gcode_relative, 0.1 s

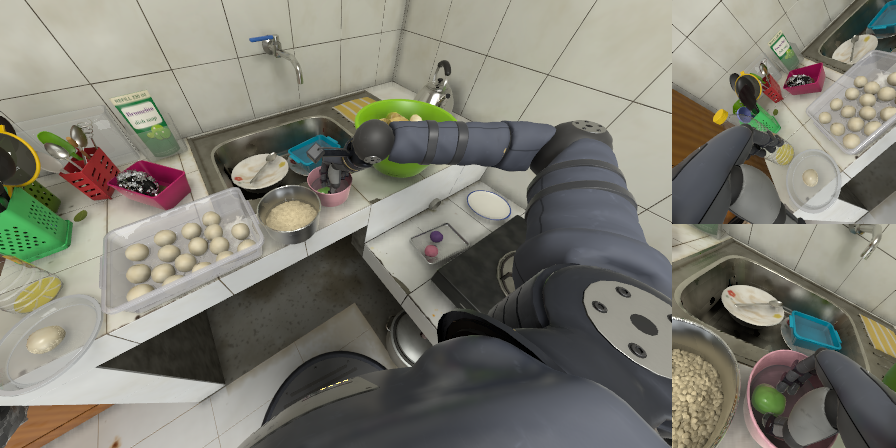R 529 -193 219, 1 17 -98, 100 -3 0, 30, tips 21 25 125, 21 68 126, 4 74 125, -10 38 59, -21 38 54. L 322 352 423, 0 0 -100, -100 0 0, 96, tips 15 12 123, 21 -106 124, 4 -106 125, -13 -107 122, -28 -104 102. Head -24 52. Camera 119 -30 633, 56 -25 -79, -41 -91 0

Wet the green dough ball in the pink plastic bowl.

T1 G91 G1 X0.2 Y0.9 Z2.3 A1.8 B-0.1 C0.0 S29.7
